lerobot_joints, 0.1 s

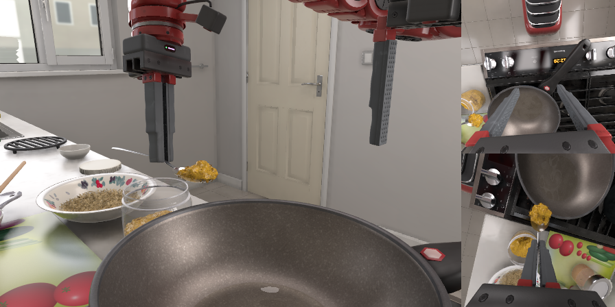R joints 46 33 -14 2 16 -34 64, 701 -373 1066, 14 17 -98, 97 20 17, 5. L joints -80 38 31 3 -21 -37 11, 585 -105 1107, 0 0 -100, 0 100 0, 80. Torso joints 734. Camera 925 -1 1176, -65 -71 -26, -73 68 -1
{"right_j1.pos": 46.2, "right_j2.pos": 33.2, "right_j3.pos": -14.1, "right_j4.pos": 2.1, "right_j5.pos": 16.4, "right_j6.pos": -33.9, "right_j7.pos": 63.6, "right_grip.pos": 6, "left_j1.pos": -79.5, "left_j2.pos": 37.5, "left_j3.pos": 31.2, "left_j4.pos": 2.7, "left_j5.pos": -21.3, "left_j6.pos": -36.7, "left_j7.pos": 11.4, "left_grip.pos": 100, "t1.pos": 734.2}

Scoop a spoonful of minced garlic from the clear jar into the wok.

{"right_j1.pos": 41.3, "right_j2.pos": 33.4, "right_j3.pos": -14.4, "right_j4.pos": 2.2, "right_j5.pos": 17.3, "right_j6.pos": -33.8, "right_j7.pos": 60.5, "right_grip.pos": 0, "left_j1.pos": -79.5, "left_j2.pos": 37.5, "left_j3.pos": 31.2, "left_j4.pos": 2.7, "left_j5.pos": -21.3, "left_j6.pos": -36.7, "left_j7.pos": 11.4, "left_grip.pos": 100, "t1.pos": 734.2}
